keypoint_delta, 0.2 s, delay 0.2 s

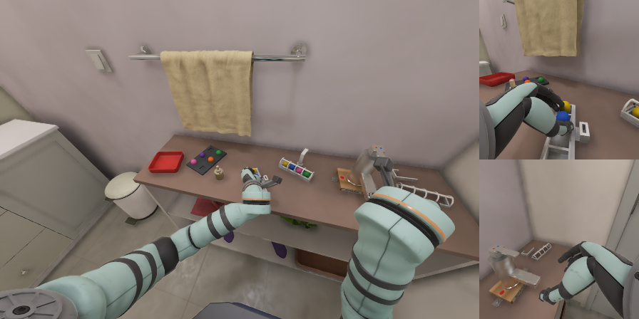R 324 334 192, 19 71 68, 96 1 -28, 40, tips 12 3 105, 13 75 105, 5 36 62. L 37 491 402, 42 70 58, 70 16 -70, 30, tips 12 -18 104, 18 -61 105, 3 -61 105. Base. Camera 521, -4 70 71, 100 6 0

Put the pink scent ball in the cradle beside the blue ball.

R500500500496500501504500499t500500500i500500500m500500500 L493467502501503496495501502t501501500i500500500 B500500500
